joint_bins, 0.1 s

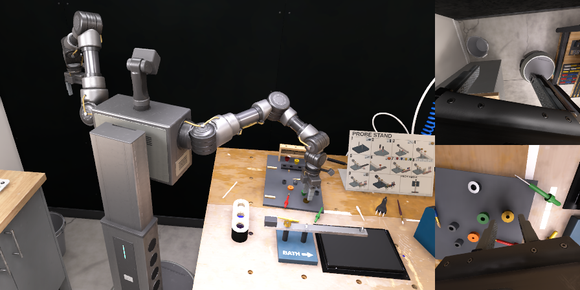R joints 100 27 114 90 62 9 29, 350 -665 60, 0 0 -100, -84 -54 -1, 44. L joints 159 10 118 116 19 44 132, 308 576 344, 0 0 -100, 0 -100 0, 110. Torso joints 780. Base. Camera -1000 -755 1083, 79 32 -51, 39 -92 2

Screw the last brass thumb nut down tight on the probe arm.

124 129 131 126 126 126 129 101 128 128 128 128 128 128 128 255 128 128 128 128
